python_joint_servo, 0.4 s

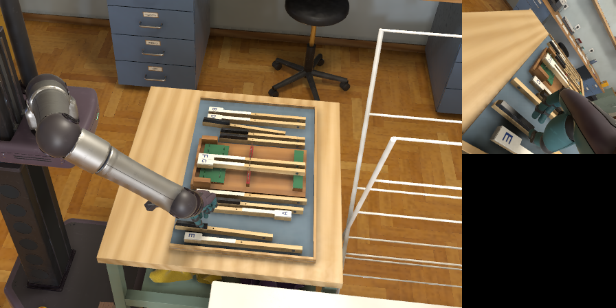R joints 63 66 45 90 -5 47 -124, 507 -147 67, 21 0 -98, 1 100 0, 17, tips 16 30 124, 23 63 125, 6 63 125, -10 41 66, -21 39 60. Torso joints 723. Base. Camera 685 -1218 1456, -6 69 -72, 99 11 2
arm.servo_j([1.091, 1.161, 0.787, 1.563, -0.096, 0.824, -2.172])
arm.gripper.move(0.017)
arm.move_thumb(0.016, 0.030, 0.124)
arm.move_index(0.023, 0.063, 0.125)
arm.move_middle(0.006, 0.063, 0.125)
arm.move_ring(-0.010, 0.041, 0.066)
arm.move_little(-0.021, 0.039, 0.060)
torso.move(0.723)
base.move(0.000, 0.000, 0.000)

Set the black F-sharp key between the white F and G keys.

arm.servo_j([1.086, 1.180, 0.777, 1.567, -0.102, 0.790, -2.176])
arm.gripper.move(0.018)
arm.move_thumb(0.015, 0.030, 0.124)
arm.move_index(0.023, 0.064, 0.125)
arm.move_middle(0.006, 0.064, 0.125)
arm.move_ring(-0.010, 0.041, 0.067)
